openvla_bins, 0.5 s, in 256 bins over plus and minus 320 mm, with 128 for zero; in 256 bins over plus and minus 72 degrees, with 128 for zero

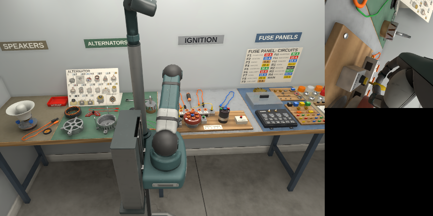R 121 64 1550, 67 3 74, -66 -43 61, 0, tips 19 36 107, 20 55 108, 7 45 63. Base. Camera 1895, -2 -81 -58

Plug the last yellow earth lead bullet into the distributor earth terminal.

128 129 129 128 128 128 0 128 128 128 128 128 128 128 128 128 128 128 128
